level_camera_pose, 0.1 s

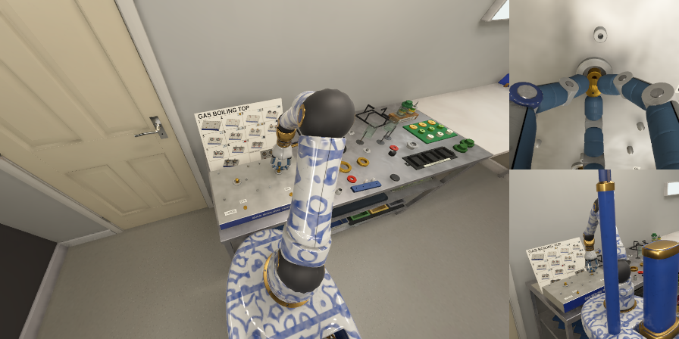R 120 624 535, -1 100 0, -10 0 -100, 10, tips 0 -14 145, 11 6 145, -11 6 145. Base. Camera 1595, 0 77 64, 100 0 0
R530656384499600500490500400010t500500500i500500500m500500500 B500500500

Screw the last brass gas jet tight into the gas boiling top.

R530657383495600500490500400000t500506497i494495496m505496497
